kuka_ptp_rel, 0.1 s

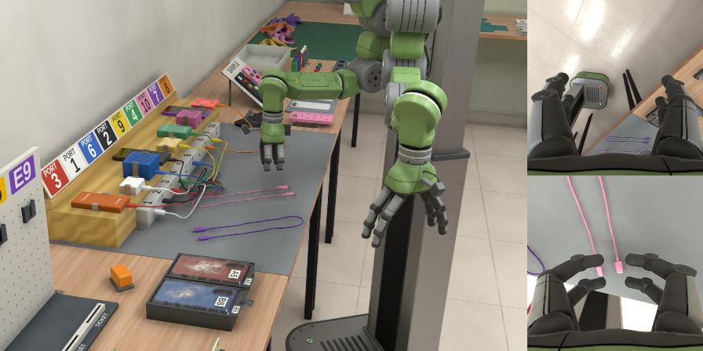R joints -8 -51 48 98 140 118 -113, 285 -169 76, 0 0 -100, -14 -99 0, 26, tips 19 -21 131, 18 21 130, -18 21 130, -18 -21 131. L joints 66 -16 83 47 117 152 -124, 249 578 255, 0 0 -100, 100 10 0, 126, tips 18 74 147, 18 -74 147, -18 -74 147, -18 74 147. Torso joints 823. Base. Camera 865 1637 893, -27 -87 -41, -96 28 3

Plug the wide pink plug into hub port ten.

R: PTP_REL {A1 -0.18, A2 0.00, A3 -1.59, A4 -0.26, A5 1.38, A6 -2.84, A7 -0.76}
R: GRIP(26.0)
